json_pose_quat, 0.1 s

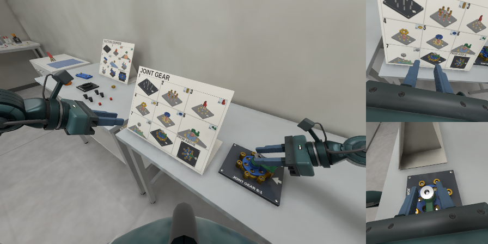R 377 -248 935, 39 69 -61, 87 -49 0, 39. L 430 208 1044, 61 -55 -57, -67 -74 0, 32. Base. Camera 115 0 1295, 77 0 -64, 1 -100 0
{"right": {"position": [0.377, -0.248, 0.935], "rotation": [0.224, -0.772, -0.454, -0.384], "gripper": 0.039}, "left": {"position": [0.430, 0.208, 1.044], "rotation": [0.168, 0.828, -0.317, 0.432], "gripper": 0.032}, "base": [0.000, 0.000, 0.000]}

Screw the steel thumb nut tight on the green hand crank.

{"right": {"position": [0.377, -0.247, 0.936], "rotation": [0.205, -0.787, -0.467, -0.346]}}
